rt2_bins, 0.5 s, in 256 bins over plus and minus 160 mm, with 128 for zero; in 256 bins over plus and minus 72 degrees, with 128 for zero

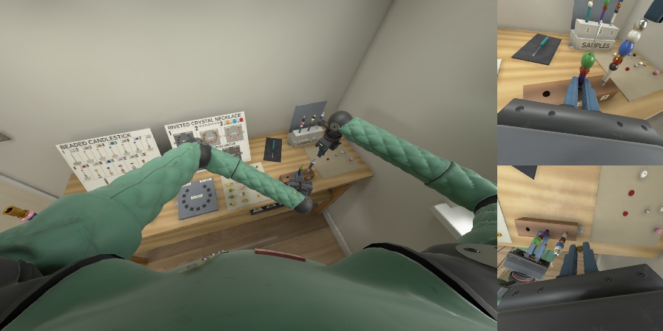R 642 -396 182, 0 0 -100, 53 -85 0, 12. L 589 -297 71, 92 -20 -33, -21 -98 0, 10. Base. Camera 134 -11 848, 56 -2 -83, -4 -100 0

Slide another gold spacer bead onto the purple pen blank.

0 100 194 133 128 128 128 235 128 128 128 128 128 128 254 128 128 128
